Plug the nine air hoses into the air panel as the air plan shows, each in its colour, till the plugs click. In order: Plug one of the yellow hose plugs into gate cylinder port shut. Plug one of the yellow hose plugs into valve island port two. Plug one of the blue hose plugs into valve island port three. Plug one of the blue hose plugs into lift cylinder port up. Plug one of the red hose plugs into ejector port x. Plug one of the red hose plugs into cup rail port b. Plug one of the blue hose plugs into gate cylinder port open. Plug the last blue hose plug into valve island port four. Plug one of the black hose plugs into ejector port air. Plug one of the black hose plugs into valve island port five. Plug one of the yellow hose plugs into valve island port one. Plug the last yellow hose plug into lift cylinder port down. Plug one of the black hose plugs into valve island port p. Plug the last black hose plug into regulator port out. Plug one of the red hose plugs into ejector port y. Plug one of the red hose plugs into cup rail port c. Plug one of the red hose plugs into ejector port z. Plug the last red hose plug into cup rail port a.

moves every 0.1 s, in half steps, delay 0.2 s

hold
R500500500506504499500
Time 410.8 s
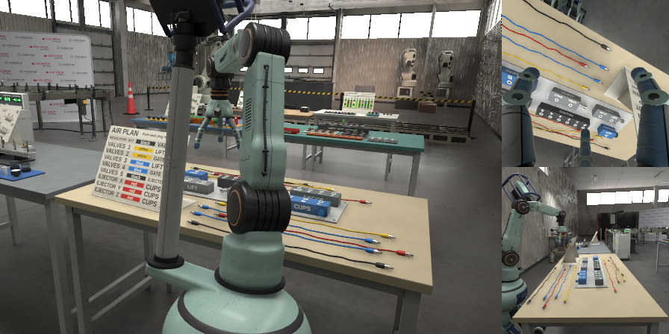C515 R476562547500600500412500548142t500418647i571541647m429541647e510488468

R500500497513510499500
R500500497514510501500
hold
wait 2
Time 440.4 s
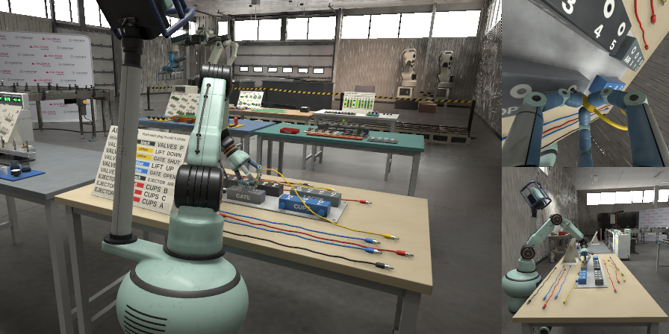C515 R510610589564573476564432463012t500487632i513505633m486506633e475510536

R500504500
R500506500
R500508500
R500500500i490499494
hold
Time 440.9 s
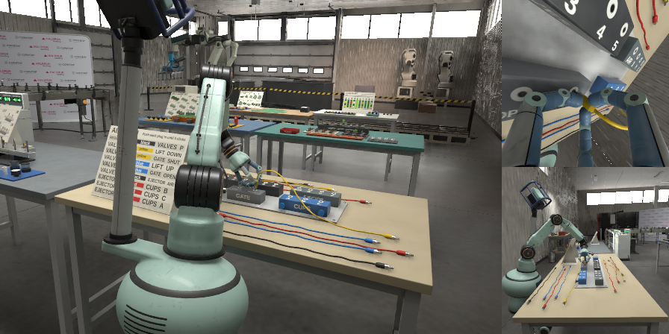C515 R510611589564573476564432464012t500487632i512506633m487507633e475510537

R500498500
hold
hold
hold
hold
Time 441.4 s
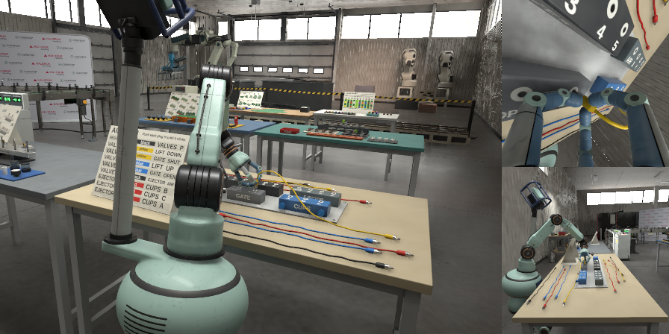C515 R510611589564573476564432464012t500487632i513506633m487508633e475510537

Rt500502499i488498493m512496491
R496500502t500504498i486497491m514495490
R493502503
R494504501
R497508500
R499508502
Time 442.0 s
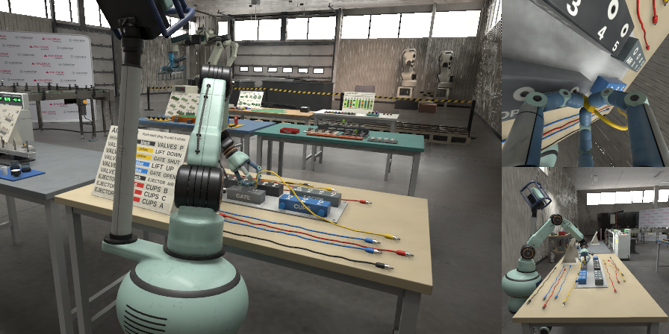C515 R509611589564573476564432464010t500490631i512506633m487507633e475510537

R499510502t500499500
R500510500
R500512500i486498491
R502510501t500503497i488494492m512493492
R500510500
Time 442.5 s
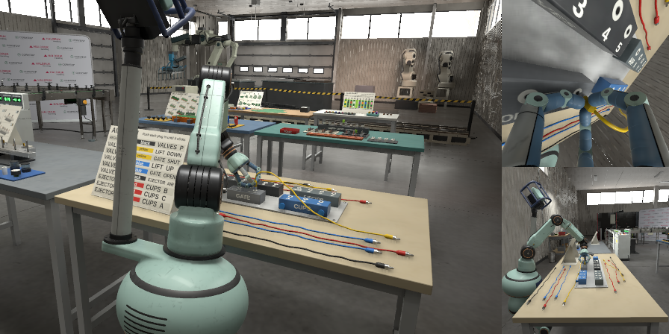C515 R509612589564573476564432464010t500489630i512506632m487507632e475511538

R500510500t500503498
hold
Rt500501501
R500500500t500500501
Ri487496492
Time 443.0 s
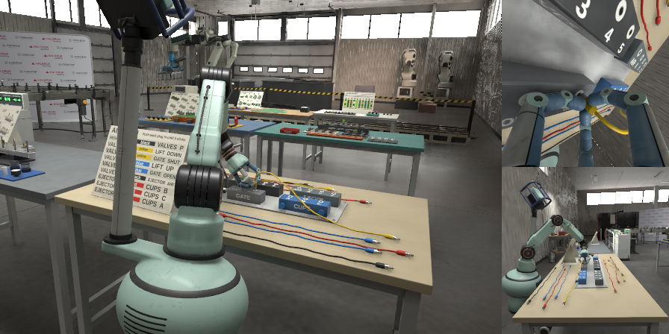C515 R509613589564573476564432463009t500492628i513505632m487507632e475511538

hold
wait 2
Ri491498494m509496494
Ri497499498m503499498
Rt500499500i501501500m499501500
Rt500496500i503502500m497502500
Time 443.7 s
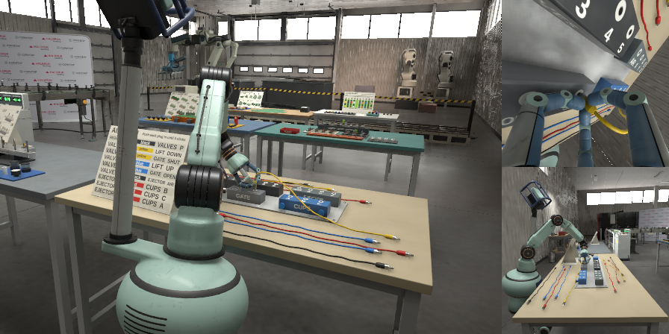C515 R509613589564573476564432464009t500491629i513505633m487507633e475511538

Rt500493500i506503500m495503500
Rt500490503i506505500m495503500
Rt500488505i503504500m497502500
Rt500487507m499501500
Rt500486507
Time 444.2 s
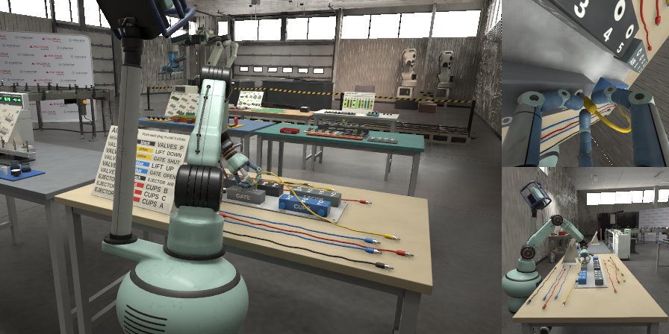C515 R509613589564573476564432463021t500487628i519509633m482510633e475511538

Rt500486507
R499508502500500503500t500485507
R500508500506500519500t500485507
R503506500513500537500t500485507
R506502499516500546500t500486506
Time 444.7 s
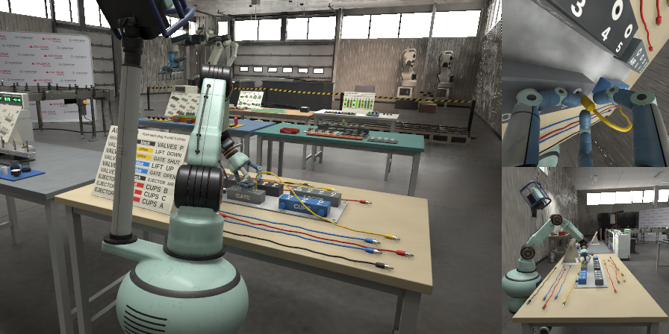C515 R509612589559578478568438462024t500481631i518510633m482510633e476509535

R506500499516500546500
R506496499517500545500t500499500
R506492499518500547500t500509497
R507492497518500547500t500511496
R506492499517500542500
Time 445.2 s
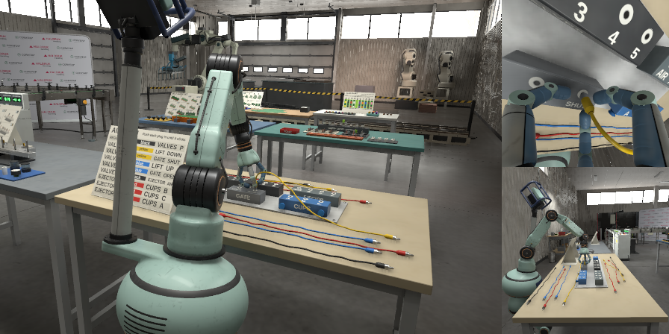C515 R509612589520598492587479455031t500471636i518510633m482510633e485501524

R504494501510500524500t500504498
hold
R500500500500500503500
hold
hold
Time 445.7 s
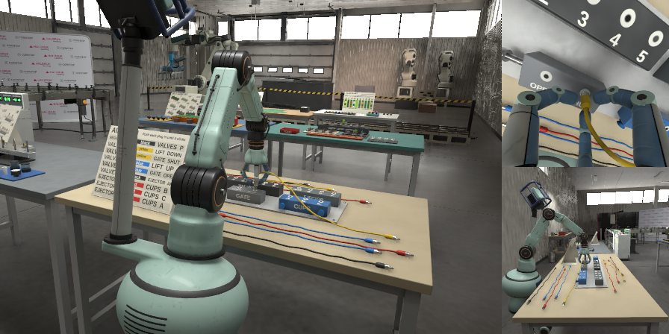C515 R509611589500600500589500454026t500479633i518510633m482510633e488500521

Rt500504500i495498500m505498500
hold
Rt500504500i495498500m505498500
Rt500504500i495497500m504497500
Rt500504500i496497500m504497500
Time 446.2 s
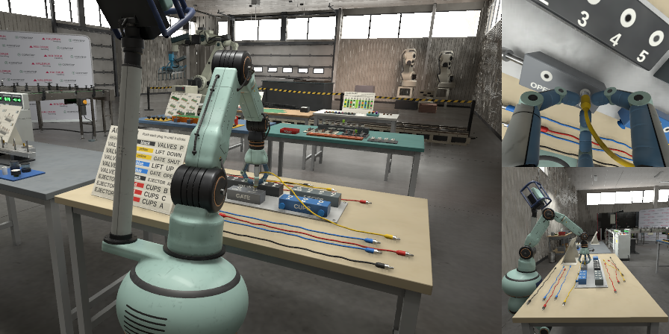C515 R510611589500600500589500454017t500483633i514509633m486509633e488500521

Rt500504500i496497500m504497500
Rt500504500i500500499m500500499
Rt500502498i495497496m505497496
Rt500507494i487493490m513493490
Rt500512490i481489484m519489484
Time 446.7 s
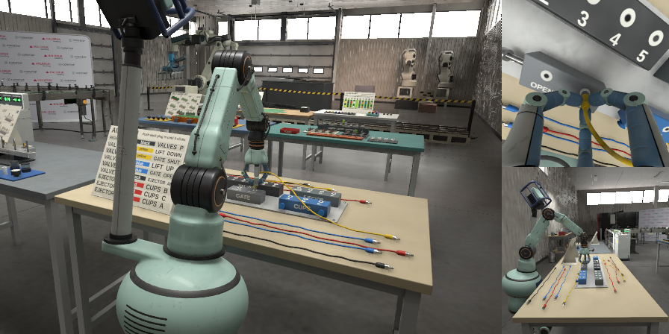C515 R510611589500600500589500454011t500487633i512507633m488507633e488500521

Rt500513490i481490484
hold
R499500502t500512491i482490485
R499504502m519490484
R500510500
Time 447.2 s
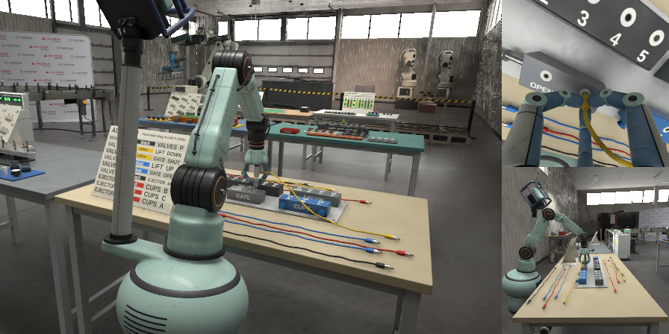C515 R510611589500600500589500454009t500488632i510506632m488506632e488500521

R500514500
R500518500
R499520502
R499524502
R500526500
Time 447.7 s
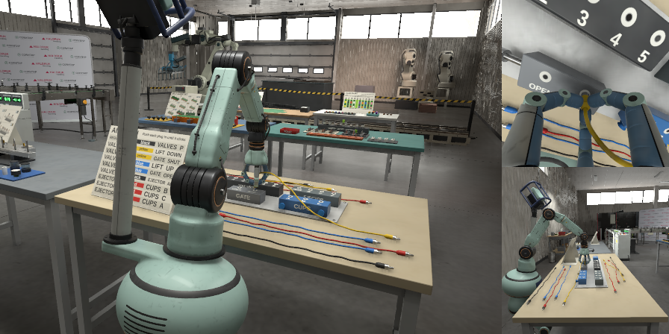C515 R510612589500600500589500454009t500488631i511506632m489507631e489500522

R500522500
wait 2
Rt500509495i487492491m514492491
R500518500t500503499i496497498m505497498
R500514500t500499500i501500500m499500500
R500512500t500496500i503502500m497502500
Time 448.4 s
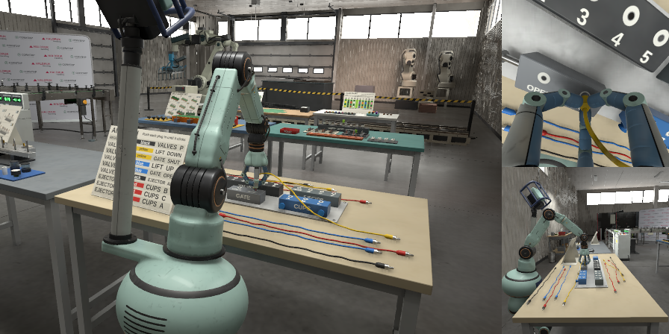C515 R510614589500600500589500454009t500487631i510506631m488506631e489500522

R498506499t500494500i506504500m495503500
R498496499t500488502i511507501m491506501
R500478500t500491501i509505501m492505501
R500460500t500495501i505503501m495503501
R500438500
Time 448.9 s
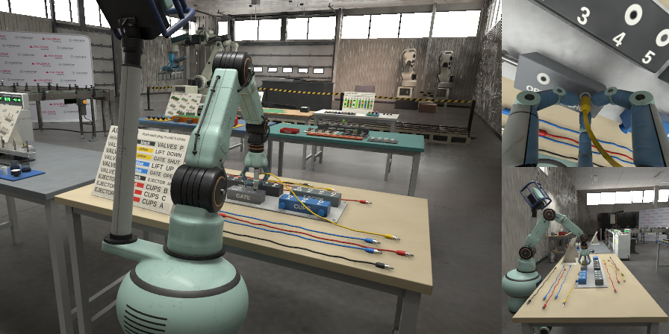C515 R509613589500600500589500454030t500477632i520511632m480512632e489500521

R500416500
R504398495500494500500
R511386491500484503500
R531388478501466506500
R551396463500448510500
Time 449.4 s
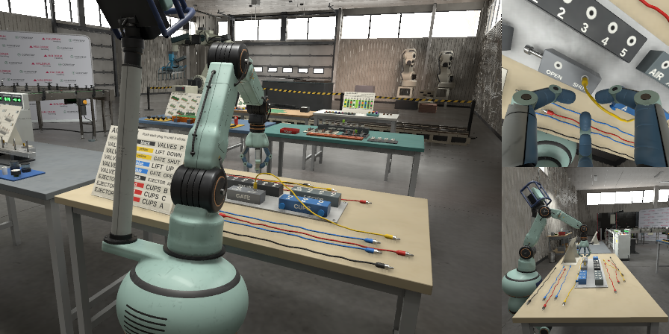C515 R510589588499600501591501459033t500476632i521512632m479512632e486494511

R570428447501436513500
R587454437499430514500
R591480435498430513500
R589496439496430512500
R583502439493430513500
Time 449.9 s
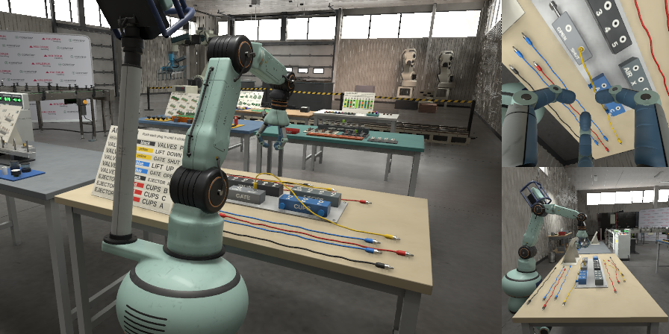C515 R530570574488599498598512517033t500476632i521512632m479512632e490491504

R583502439492428511500
R581504443490428510500
R578504443489428509500
R577504445487430508500
R576504446488430506500
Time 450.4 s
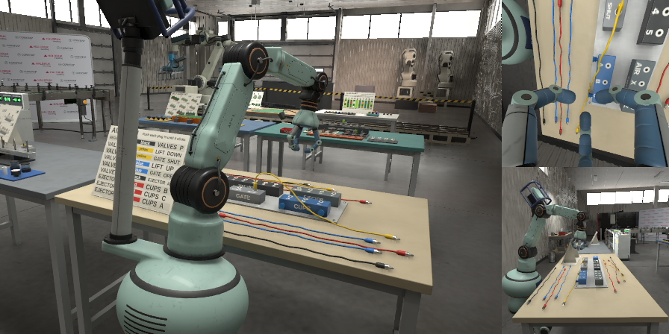C515 R552570558484597482564524573033t500476632i521512632m479512632e501496508

R576504446486428505500
R574504445485430504500
R574504445486430499500
R576504444485428497500
R578504440485428497500
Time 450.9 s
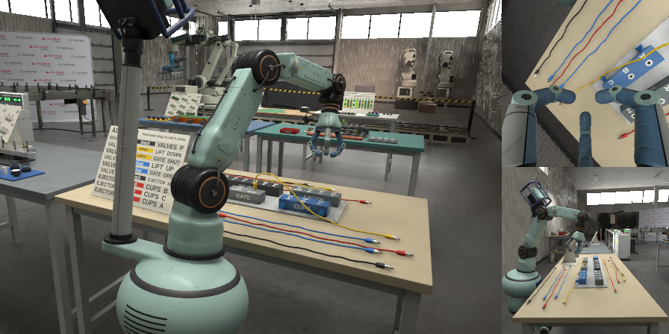C515 R572571542497593465506536593033t500476632i521512632m479512632e508500510

R578508440485430497500
R581518440486428492500
R579534442487428491500
R577558445488426489500
R574580450489428487500
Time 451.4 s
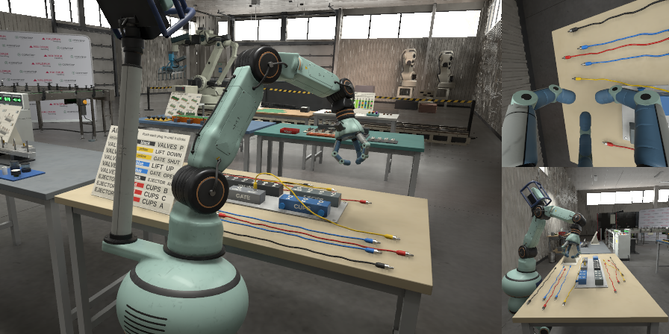C515 R594574526526588461450547573033t500476632i521512632m479512632e507498505

R561598460491434489500
R548614471494440488500
R539622481499460492500
R532620486501480496500
R528606488
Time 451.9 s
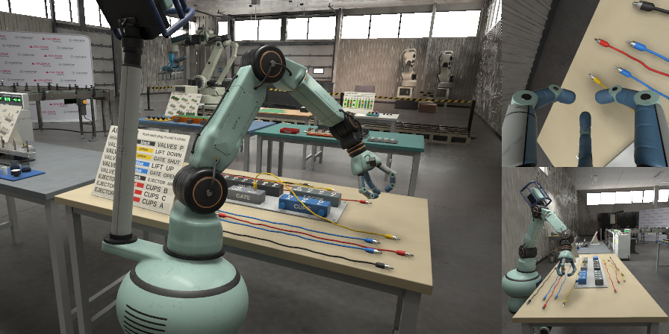C515 R611601516552582477425557534033t500476632i521512632m479512632e513500503

R523590492
R516568495
R512548497
R507526497
hold
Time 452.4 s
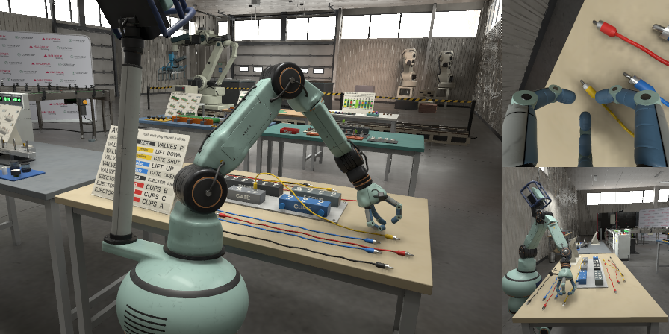C515 R617622514553582478424557532033t500476632i521512632m479512632e525510506

hold
hold
R501502498500502500500t500502499i498499499m502499499
R504504498500504500500t500507497i492495495m508495495
R505506496500506500500t500503499i497498498m503498498
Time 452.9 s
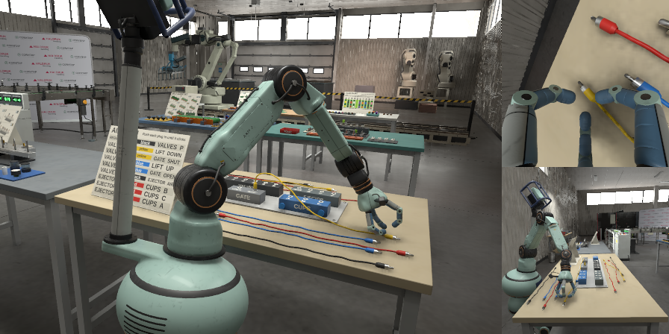C515 R617623514553582478425557532032t500476632i521512632m479512632e526510507

R504508495500506500500t500507497i491495495m509495495
R504508495499506502500t500500501i499500501m501500501
R505506496499506502500t500504499i493496498m507496498
R505506496500506500500t500496503i505503504m495503504
R504508495498506499500
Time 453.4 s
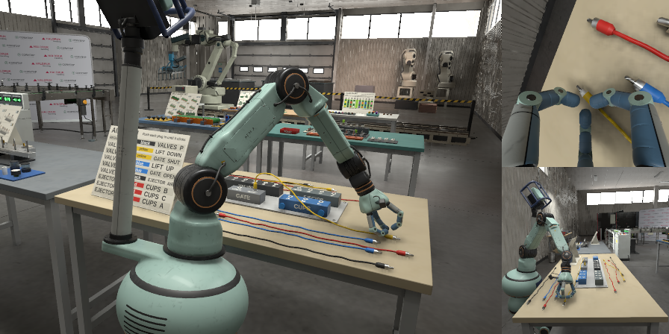C515 R618625513551582475426557536017t500482630i513508629m486508629e528512507

R504508495498504499500
R503508500500502500500
R500508500
R500508500
R500510500
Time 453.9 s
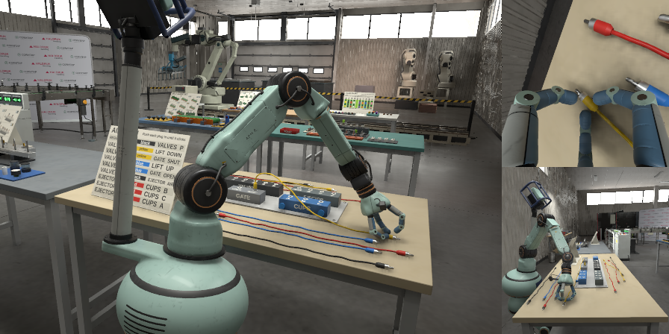C515 R619627512550582473427557538026t500479633i518511632m482511632e530514508

R500510500
R500508500
R500500500
Ri500501501
Rm500501501
hold
